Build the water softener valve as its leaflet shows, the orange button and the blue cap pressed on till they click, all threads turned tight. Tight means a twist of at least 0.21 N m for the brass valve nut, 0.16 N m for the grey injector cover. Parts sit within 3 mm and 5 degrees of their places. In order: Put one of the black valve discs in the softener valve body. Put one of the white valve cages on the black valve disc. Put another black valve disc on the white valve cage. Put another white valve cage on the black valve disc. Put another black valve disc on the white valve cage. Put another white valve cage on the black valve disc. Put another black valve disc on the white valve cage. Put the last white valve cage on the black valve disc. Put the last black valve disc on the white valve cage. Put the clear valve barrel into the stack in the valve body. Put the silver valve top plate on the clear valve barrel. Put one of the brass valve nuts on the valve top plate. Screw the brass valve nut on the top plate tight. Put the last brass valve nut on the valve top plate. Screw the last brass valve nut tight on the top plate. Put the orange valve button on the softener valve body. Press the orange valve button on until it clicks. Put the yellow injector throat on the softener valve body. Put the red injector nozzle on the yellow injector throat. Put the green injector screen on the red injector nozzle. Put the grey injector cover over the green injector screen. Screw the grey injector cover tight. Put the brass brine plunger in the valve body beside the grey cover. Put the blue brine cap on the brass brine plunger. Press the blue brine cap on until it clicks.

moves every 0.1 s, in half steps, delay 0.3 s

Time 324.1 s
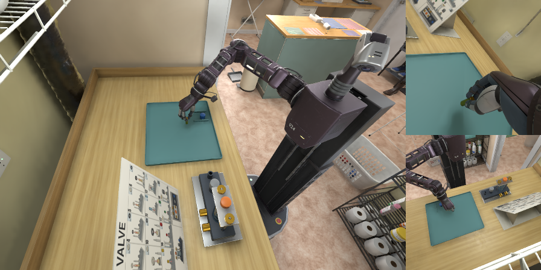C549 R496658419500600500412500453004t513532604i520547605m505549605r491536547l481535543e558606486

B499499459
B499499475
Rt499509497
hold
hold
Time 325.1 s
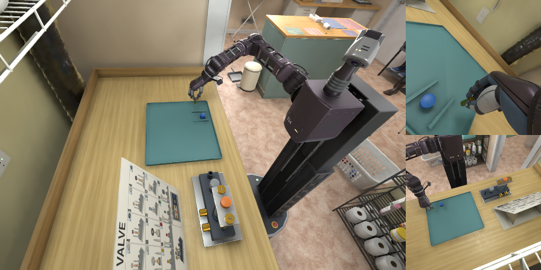C549 R504657449500600500404500472004t513532604i520547605m505549605r491536547l481535543e576606501

R517494391500494500500
R520492386500494500500e442470444
R520490386500494500500e443466438
R520488386500494500500
R522488386500492500500
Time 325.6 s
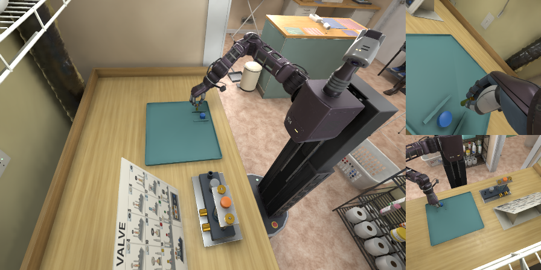C549 R507656429500600500405500469004t513532604i520547605m505549605r491536547l481535543e564601491

R523486388500492500500
R523486388500494500500e454476413
R522484386498494500500e459478406
R520484386498492502500e467480405
R522486386500492502500e473484401
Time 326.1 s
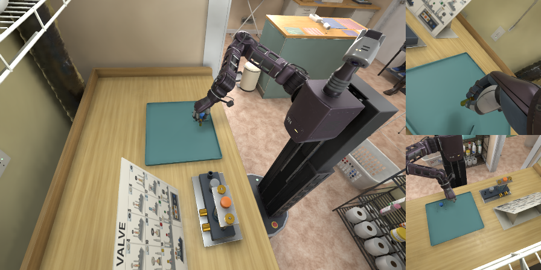C549 R512653400500600500407500463004t513532604i520547605m505549605r491536547l481535543e550594470

R523488388500492500500e478488400
R522490386500492500500e484492399
R522492386498492500500e490496398
R523496388498492500500
R520498394
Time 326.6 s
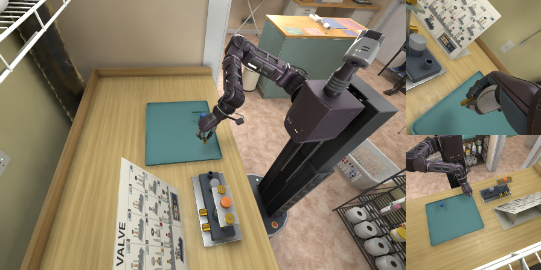C549 R517650370500600500410500457004t513532604i520547605m505549605r491536547l481535543e543590444

R516500415500494502500
R513504440
R508504470
hold
hold
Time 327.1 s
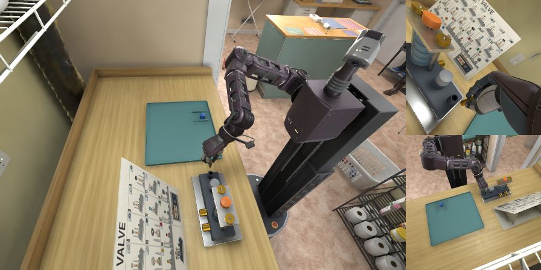C549 R521650344500600501412500452004t513532604i520547605m505549605r491536547l481535543e543592422

hold
R502500500
hold
hold
hold
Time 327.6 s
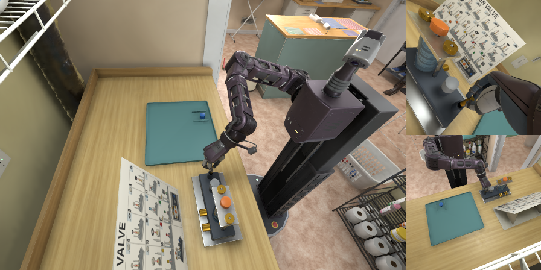C549 R522650342500600500412500452004t512532604i520547605m505549605r491536547l481535543e543593421

R502500502
hold
R502500502
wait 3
R502500500
R502504500
R502506500
R504508499
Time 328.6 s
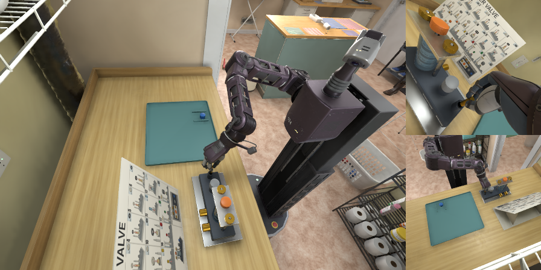C549 R522651342500600500412500452004t512532604i520547605m505549605r491536547l481535543e543593421

R504510499
R502510500
R502508500
R502508500
R502510500e500502498
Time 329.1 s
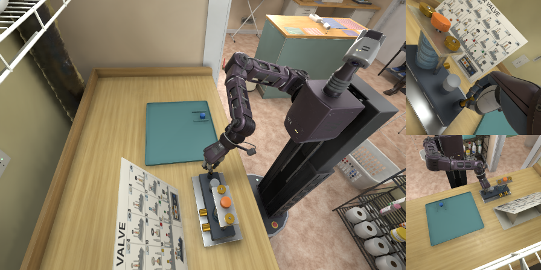C549 R522653343500600500412500452004t512532604i520547605m505549605r491536547l481535543e542594421

R502510500e502498498
R502508500
R504508499
R504508499
R502510500
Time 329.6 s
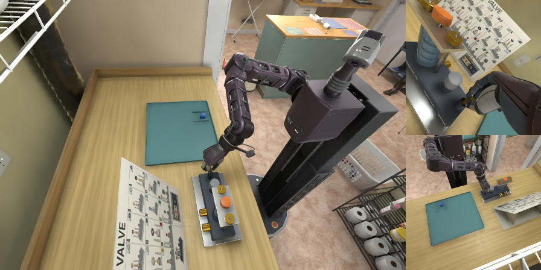C549 R522656343500600500412500452003t513532604i520547605m505549605r491536547l481535543e542595420

R502510500
R502510500
R502508500
hold
hold
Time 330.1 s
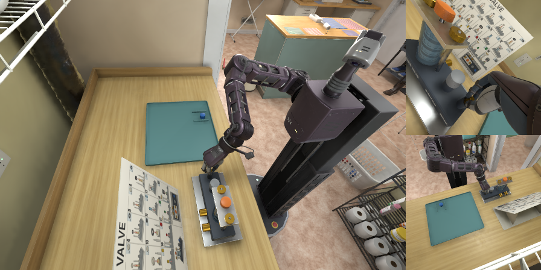C549 R522658342499600500412500452003t513532604i520547605m505549605r491536547l481535543e542596420

hold
Rt500505499i499498500m500497499
Rt500499500i500499500m500499500
Rt500498500i500502500m500502500
Rt500496500i500504500m500504500
Rt500492500i501510500m500509500r500500501l500500501
Rt500492500i500510500m500508500r500499504l501498504
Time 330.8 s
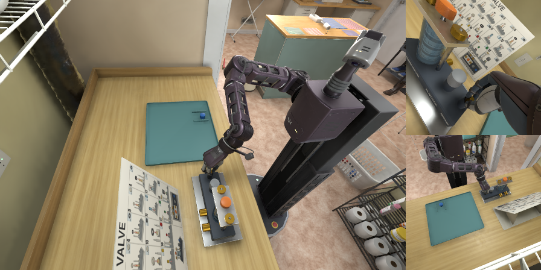C549 R522659342500600500412500452005t513530605i520547606m505549606r491536547l481535543e542597420

Rt500495500i500506500m501504500r500499503l500499503
Rr500499505l501498504
Ri500499500r500499504l500500503
Rm500499500r500499504
Rl500500501
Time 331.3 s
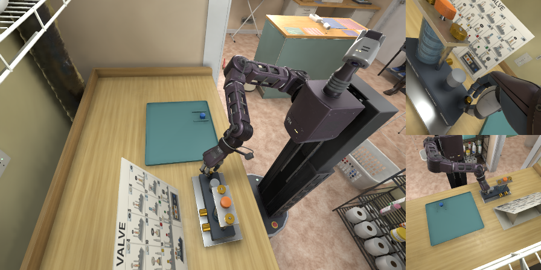C549 R522659343500600500412500452023t513522605i520558606m505558606r491535551l482534546e542597420

R502496500l500500501
R501490506r500500501
R501482516
R500486541500502500500t500490500i500510500m500509500
R497498576500504500500
